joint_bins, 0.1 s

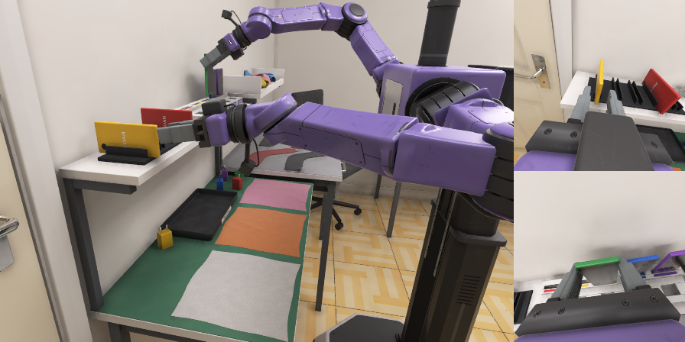R joints 148 29 41 90 80 50 46, 683 -193 1220, 82 0 -57, -1 -100 -1, 64. L joints 147 90 33 131 -153 -47 90, 578 337 1110, 98 -2 -18, -2 -100 0, 32. Torso joints 736. Base. Camera 310 873 1254, 18 -92 -35, -98 -19 2

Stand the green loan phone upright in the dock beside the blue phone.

126 127 128 126 128 127 128 146 128 128 128 128 128 128 128 87 128 128 128 128
